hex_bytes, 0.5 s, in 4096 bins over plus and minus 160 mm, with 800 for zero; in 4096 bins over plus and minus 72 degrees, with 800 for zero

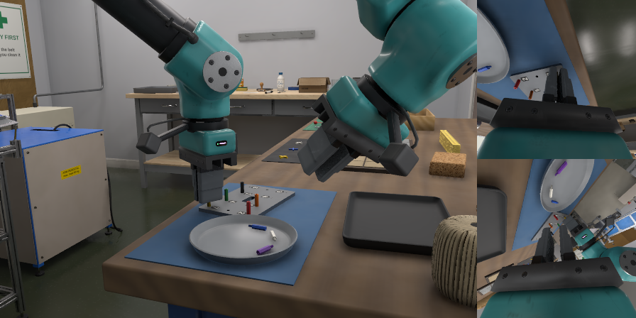R 95 120 506, -62 72 31, -78 -49 -39, 14. L -52 195 627, 0 100 0, -53 0 85, 5. Camera 224, 0 22 98, 100 2 0

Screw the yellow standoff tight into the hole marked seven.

7FF800801800800800DA588485E801800800800F45
